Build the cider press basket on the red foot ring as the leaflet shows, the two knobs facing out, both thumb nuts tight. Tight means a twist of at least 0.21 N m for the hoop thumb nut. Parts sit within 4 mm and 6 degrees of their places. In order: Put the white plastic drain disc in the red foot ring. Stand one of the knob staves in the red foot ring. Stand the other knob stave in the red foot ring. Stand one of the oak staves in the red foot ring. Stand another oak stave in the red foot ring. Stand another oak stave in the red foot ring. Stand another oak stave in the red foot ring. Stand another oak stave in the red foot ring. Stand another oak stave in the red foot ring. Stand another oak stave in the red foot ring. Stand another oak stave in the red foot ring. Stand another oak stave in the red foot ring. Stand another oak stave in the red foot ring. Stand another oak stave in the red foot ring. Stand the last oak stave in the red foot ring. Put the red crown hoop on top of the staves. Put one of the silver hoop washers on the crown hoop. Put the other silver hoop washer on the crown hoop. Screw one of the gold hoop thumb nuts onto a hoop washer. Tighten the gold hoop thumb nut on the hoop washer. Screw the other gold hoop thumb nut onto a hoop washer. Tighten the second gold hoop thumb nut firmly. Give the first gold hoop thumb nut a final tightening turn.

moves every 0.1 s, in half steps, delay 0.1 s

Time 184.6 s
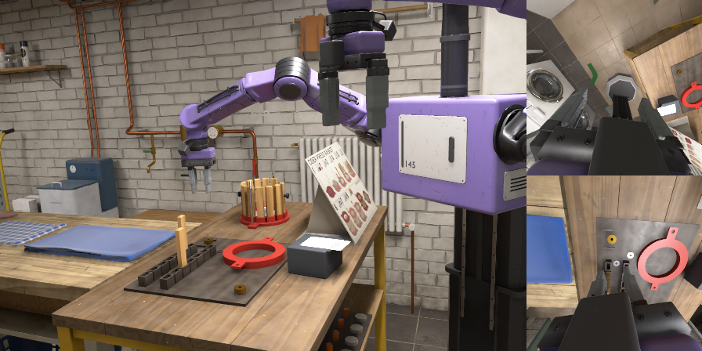C511 R447579599500600500599500483032e518499562 L532518429500600500451500587094e614477438

R440526399498534499500
R459534432497524501500
R479532466
R492520487499506502500
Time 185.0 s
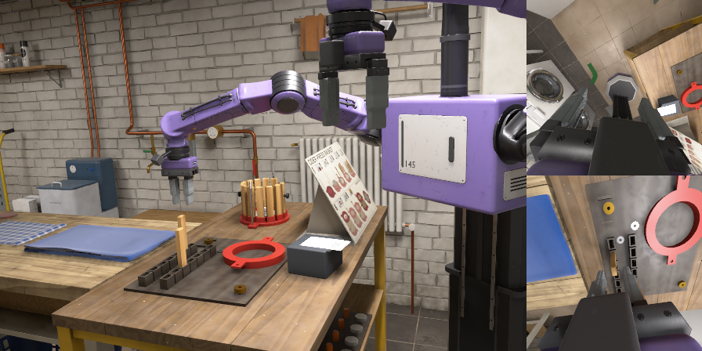C511 R437582582501600500593499464032e515507560 L532518428500600500451500587094e614477438

hold
hold
hold
hold
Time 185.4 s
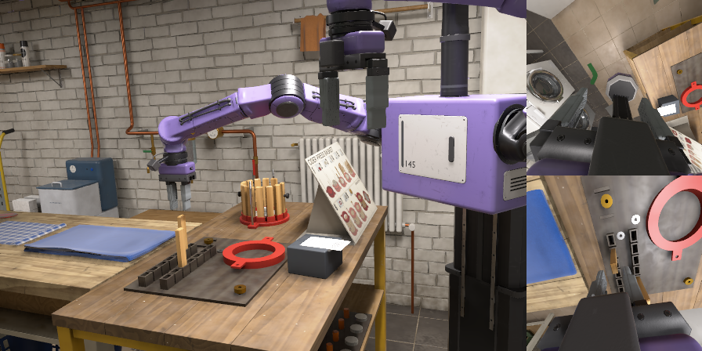C511 R436585580500600499592500462032e514509560 L532518429500600500451500587094e614477438

R500510500
R499522502
R499542502
R499556502
R500558500
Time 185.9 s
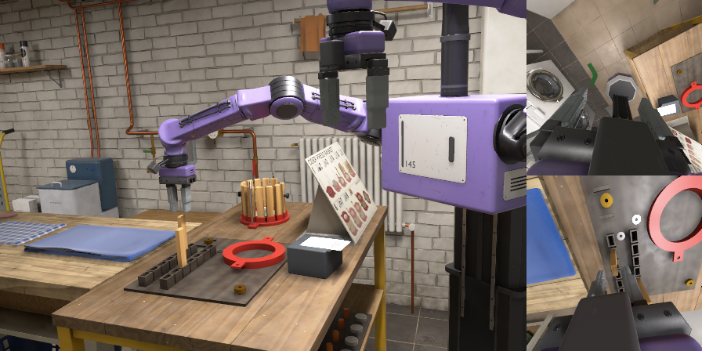C511 R435588580500600499592500462032e514510560 L532518429500600500451500587094e614477438

R500548500
R500530500
hold
hold
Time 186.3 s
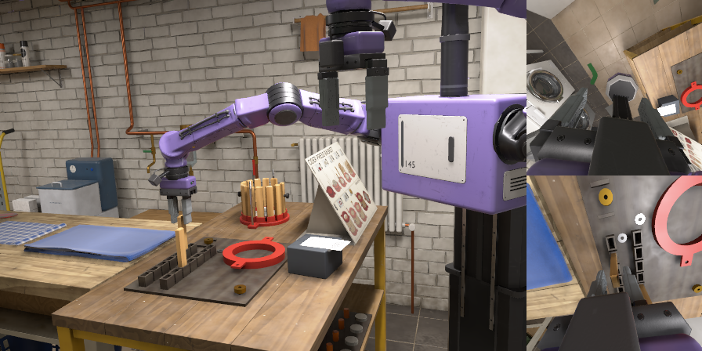C511 R435596581500600499592500462032e512514560 L532518429500600500451500587094e614477438

hold
hold
R500500500500498500468
hold
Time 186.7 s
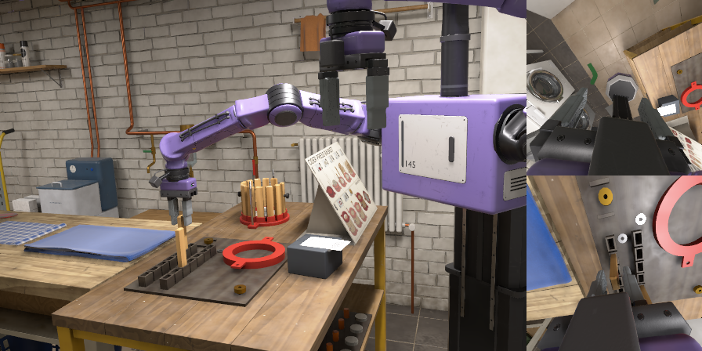C511 R435596581500600499592500462031e512514560 L532518429500600500451500587094e614477438

hold
R500498500500500500500
R500490500
R500476500
R502448501
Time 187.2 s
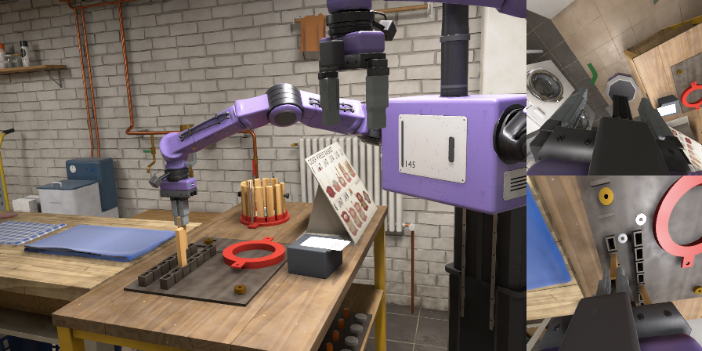C511 R435596581500600499593500462011e512514560 L532518429500600500451500587094e614477438

R502414501e515460499
R513396519500496500500e521446500
R528394549500488500500
R543406581500482500500
